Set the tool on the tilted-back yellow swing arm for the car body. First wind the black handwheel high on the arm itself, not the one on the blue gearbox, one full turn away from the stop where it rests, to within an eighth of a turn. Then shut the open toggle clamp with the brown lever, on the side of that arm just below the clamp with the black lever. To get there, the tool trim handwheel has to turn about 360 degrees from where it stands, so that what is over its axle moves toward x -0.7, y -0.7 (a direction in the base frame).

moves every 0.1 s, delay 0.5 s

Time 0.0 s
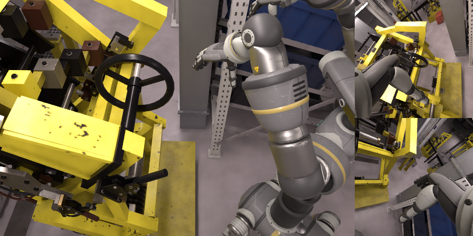C552 R566641456500600500433500574081t513490603i518589604m503590605r489590602l476588586e643641466 L522629384500600500568500426081t513510603i518411604m503411605r489410602l476412586e561643319

hold
L497500503500501501500t500497501i500503501m500504500r500504500l500503501
L493501507500504504500t500493501i500507501m500507500r500507500l500505503
L488503513500507507500t500490501i500510501m500510500r500510500l500507504
L483504518500509510500t500489500i500510500m500511500r500510500l500506503
L478505524500512513500t500490500i500510500m500511500r500511500l500506503
L473507529500515515500t500490500i500510500m500511500r500511500l500507502
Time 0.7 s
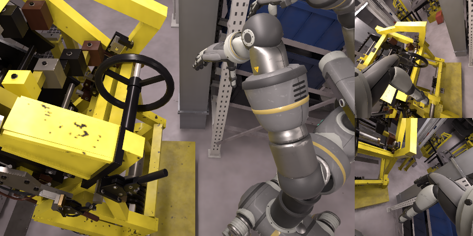C552 R566641456500600500433500574081t513490603i518589604m503590605r489590602l476588586e643641466 L521629384499600500567500426081t513510603i518412604m503411605r489411602l477413586e561643320

L470509531500517516500t500495500i500502500m500501500r500506500l500508502
L469509531501517517500t501482498i500508499m500504499r500505500l500508501
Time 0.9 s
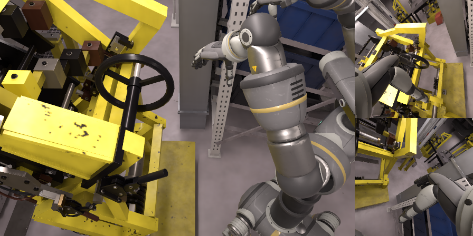C552 R566641456500600500433500574081t513490603i518589604m503590605r489590602l476588586e643641466 L519630386495600500563503423073t513503605i518419606m503418605r489417602l476417588e560644320

L469510531501517518500t500498500i500502500m500503500r500502500l500500499
L469512530501517518500t500498500i500502500m500502500r500502500l500499498
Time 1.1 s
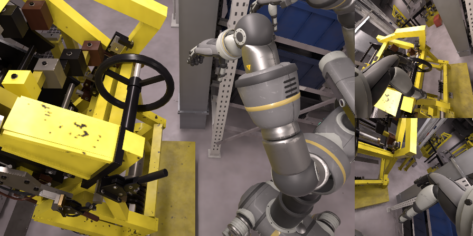C552 R566641456500600500433500574081t513490603i518589604m503590605r489590602l476588586e643641466 L513631393483598501553510416057t513495605i518427606m503426605r490426602l476422591e557644322

L469514529501517517500t499505500i500500501m500502500l499499498
L468516527501517517500i500501500l499499499
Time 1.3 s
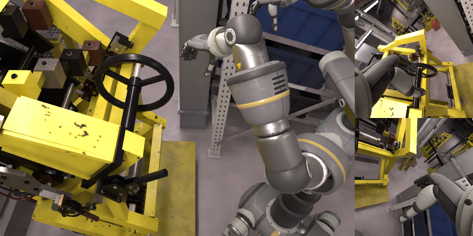C552 R566641456500600500433500574081t513490603i518589604m503590605r489590602l476588586e643641466 L506633400471596504540516410050t513491605i518429606m503429605r490430602l477430593e553645324

L467519525500517517500t500501500l499500499
L468522523500516517500
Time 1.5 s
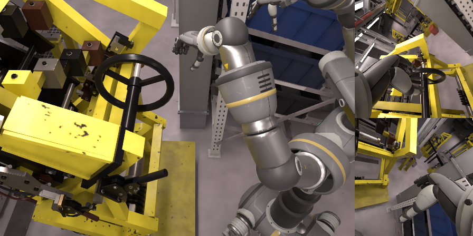C552 R565641456500600500433500574081t513490603i518589604m503590605r489590602l476588586e643641466 L500634405462592508530520407039t513484604i518433605m503431605r490432602l478432594e549648326

L471524519501512513500
L474524515501506506500l500501500
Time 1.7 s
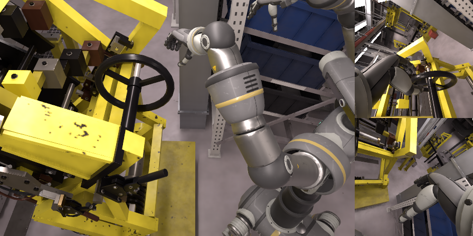C552 R566641456500600500433500574081t513490603i518589604m503590605r489590602l476588586e643641466 L494637412452587514515523404043t513487604i518432606m503432605r490432602l478432592e545650328

L478521511500502502500t500496500i500504500m500503500r500504500l500504500
L483518509t500495500i500505500m500505500r500505500l500506500
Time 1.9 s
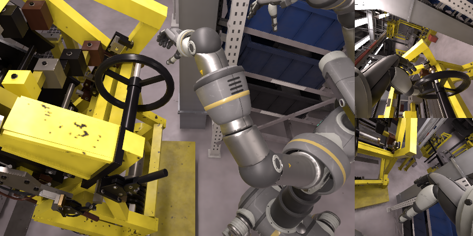C552 R566641456500600500433500574081t513490603i518589604m503590605r489590602l476588586e643641466 L486641417444580520500524403043t512488604i518433606m503433605r490432602l477431592e541654330

L487515506i500505500r500505500l500506500
L490512504t500496500i500505500m500504500r500505500l500506500
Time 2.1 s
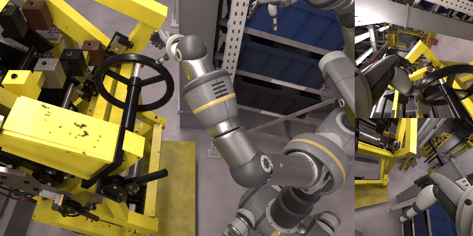C552 R565641456500600500433500574081t513490603i518589604m503590605r489590602l476588586e643641466 L478647423438574527487524404043t513488604i518433605m503433605r490432602l477432591e537658332

L494507502t500496500i500506500m500504500r500505500l500506500
Li500505500m500504500r500505500l500505500
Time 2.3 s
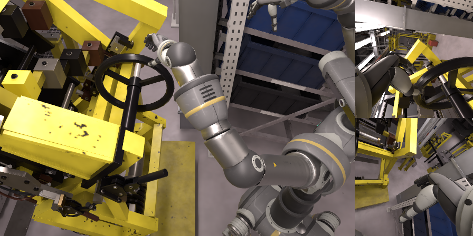C552 R565641456500600500433500574081t513490603i518589604m503590605r489590602l476588586e643641466 L474651425437573527486524404039t513486604i518435605m504434605r490435602l477434591e534660334

Lt500496500i500506500m500504500r500505500l500505500
Lt500496500i500506500m500504500r500505500l500505500
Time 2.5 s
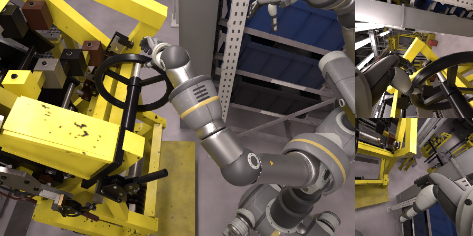C552 R566641456500600500433500574081t513490603i518589604m503590605r489590602l476588586e643641466 L472653426437573527486524404034t513484604i518438605m504437605r490437602l477437591e533661335

Lt500501500i500501500m500504501r500505500l500505500
Lt500499500i500502499m500499500r500501500
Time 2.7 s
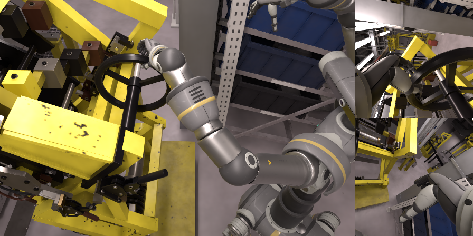C552 R565641456500600500433500574081t513490603i518589604m503590605r489590602l476588586e643641466 L470655427438573527486524404028t513481604i518442606m504440605r490441602l477442591e533662336

Lt501483496i500510497m500502499r500503499
L504502499500500502500t503469489i499517494m500506497r500504499
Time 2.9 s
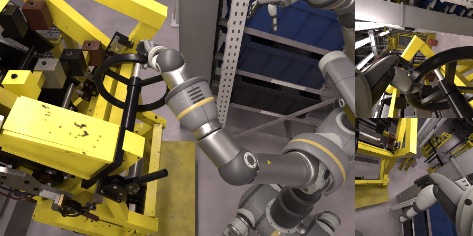C552 R566641456500600500433500574081t513490603i518589604m503590605r489590602l476588586e643641466 L470655427437573527486524404025t513481605i518444606m504442605r490444602l477445591e532662336

L510505499500500506500t504462482i499522491m500510496r500506498
L518509499500501511500
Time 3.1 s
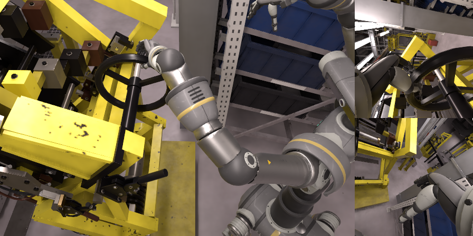C552 R566641456500600500433500574081t513490603i518589604m503590605r489590602l476588586e643641466 L470655427437573527486524404025t513482605i518445606m504443606r489445603l477448591e533662336

L526514499499502516500t507464483i498522491m501511496r501508497l500501500
L532523499498502521500t507465483
L534532498498503525500r502508498
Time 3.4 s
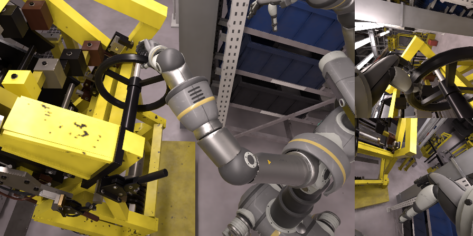C552 R565641456500600500433500574081t513490603i518589604m503590605r489590602l476588586e643641466 L470655427437573527486524404023t513479605i518446606m504443605r489445603l477449591e533662335

L532538497498503527500
L528541497498503527500t507466483l501502500e494536478
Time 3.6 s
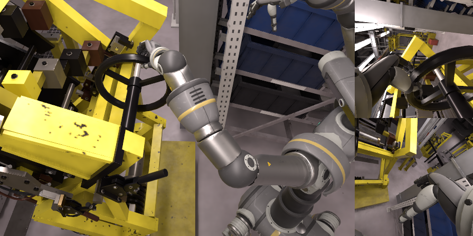C552 R565642456500600500433500574081t513490603i518589604m503590605r489590602l476588586e643641466 L472657427431567528484523404019t511477604i520447605m503443605r488444603l477449591e533663331

L522543498498502526500t508466483i491519491r501508497e489544485
L516546498497501526500e488548489
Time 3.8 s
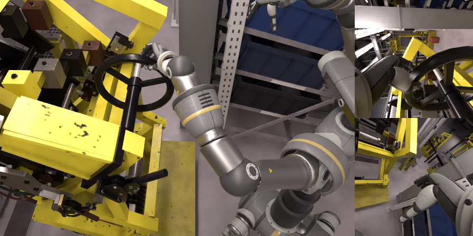C552 R565642456500600500433500574081t513490603i518589604m503590605r489590602l476588586e643641466 L478661427422556528479519404017t511477604i527450605m504445605r489444602l477450591e535665325

L510546498497501526500m500506498l504506498
L505544498498501525500t508469484i499516493l505508498
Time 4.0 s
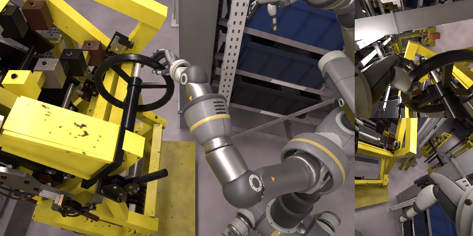C552 R565642456500600500433500574081t513490603i518589604m503590605r489590602l476588586e643641466 L482666427415544529475515404015t511476604i526451605m504446604r489445602l477449592e535671318

L500543498499500524500t505469484i501517492r500503499l502504499
L494542498499499523500
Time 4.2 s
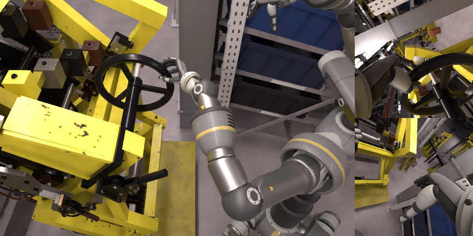C552 R565642456500600500433500574081t513490603i518589604m503590605r489590602l476588586e643641466 L486674426408526529472508404014t511475604i525451605m504447604r490445602l476447592e532679315

L489542499498499523500
L486539499498499522500
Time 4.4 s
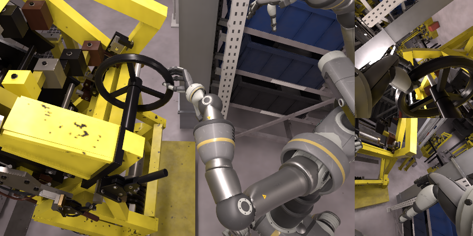C552 R565642456500600500433500574081t513490603i518589604m503590605r489590602l476588586e643641466 L487683426405508529471500404011t512473603i516451604m504449604r490447602l475446593e530688314

L484536500498499520500
L485531500498500517500t503485494i501509497m500502499r500501500l500502500e492497516
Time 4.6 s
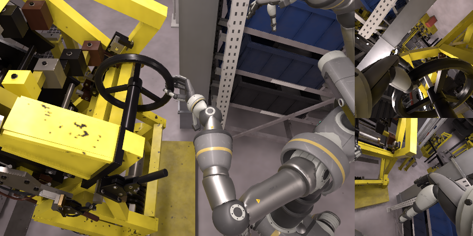C552 R565642456500600500433500574081t513490603i518589604m503590605r489590602l476588586e643641466 L486690426405490529471493404010t512473603i513451604m504450604r490448601l476446592e529694314

L487526500499500512500t500501500i500501500m500499500r500499500l500499500e492492518
L495518500499500505500i500501500e496492510
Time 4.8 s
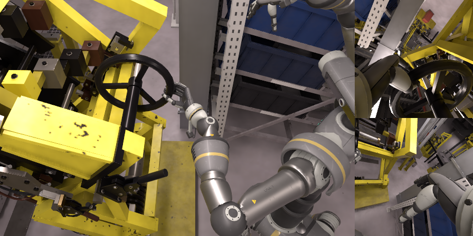C552 R565642456500600500433500574081t513490603i518589604m503590605r489590602l476588586e643641466 L483698426409470528475486404009t510471602i515451604m504450603r490448601l476445592e528697315

L504508499499500498500t501500500i500501499m500499500r500498500l500498500e500498501
L512496498499500492500t502497499i500502499r500498500l500498500
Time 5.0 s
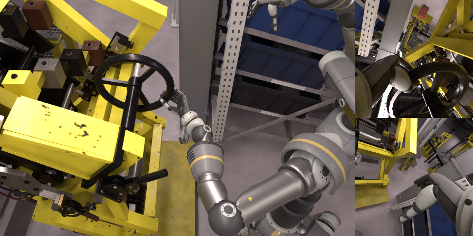C552 R566642456500600500433500574081t513490603i518589604m503590605r489590602l476588586e643641466 L480702426413459527478483404008t510471602i515450604m504450603r490449601l476445592e526698318

L519488497500501486500t502497499i500502499m500500499r500498500l500498500
L524479498501502482500t501500499i500498499m500496499r500495500l500495500
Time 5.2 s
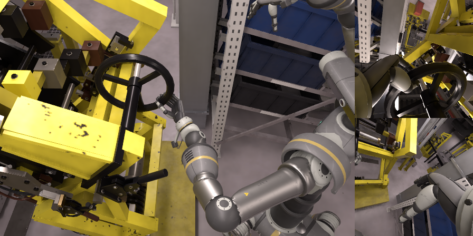C552 R566642456500600500433500574081t513490603i518589604m503590605r489590602l476588586e643641466 L476706427419449527481480404010t510472602i514449605m504450603r490449601l476446592e525695321

L526470499502502478500t501505500i501494499m500492500r500490500l500491499
L524464499502502475500t502508500i502490499m500488500r500489501l500490499
